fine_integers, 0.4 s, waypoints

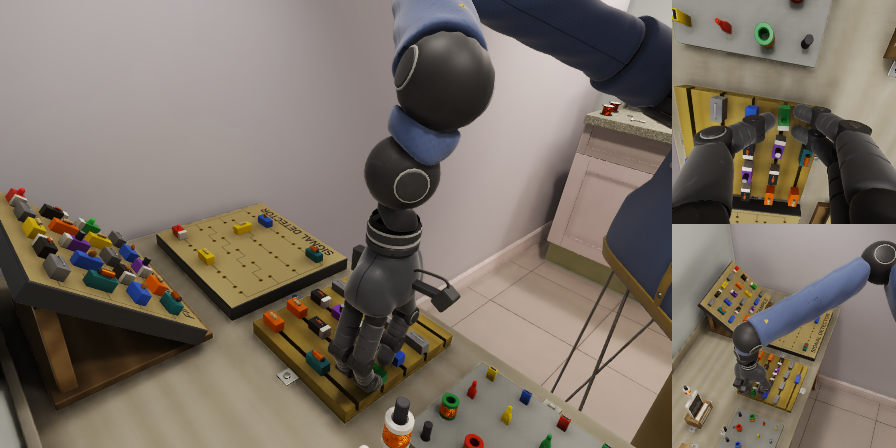R 622 229 833, 0 0 -100, 61 79 -1, 21, tips 0 -22 177, 15 21 178, -15 21 178. Base. Camera 666 664 1261, 4 -88 -47, -99 -8 7
62197,22881,83252,-10137,-29705,69,2090,0,-2245,17652,1517,2120,17808,-1517,2071,17770,0,0,0

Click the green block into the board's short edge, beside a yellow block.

62202,22832,82666,-10309,-29661,-15,2066,0,-2266,17704,1517,2064,17792,-1517,1990,17752,-13,28,-5
